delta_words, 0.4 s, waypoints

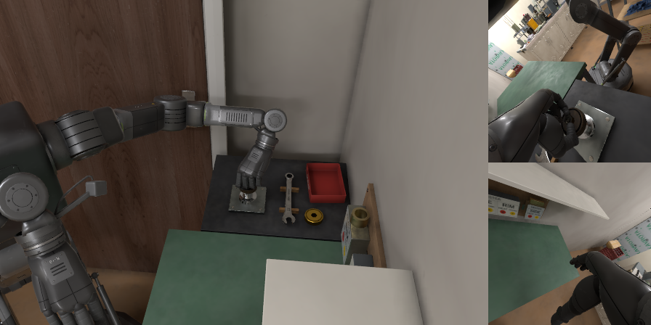R -252 681 380, 0 100 0, 57 0 -82, 96, tips 15 -12 123, 21 106 124, 4 106 125, -13 107 122, -28 104 102. L 16 987 973, 0 100 0, 60 0 80, 5, tips 17 -32 106, 18 -61 107, 6 -43 69, -10 -40 62, -21 -39 56. Base. Camera 1059, 0 68 74, 100 0 0

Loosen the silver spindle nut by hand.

R right 0 L away 2 ccw 52 close 5t501497499i501505498m500500495r500500497l500500497 B500500500
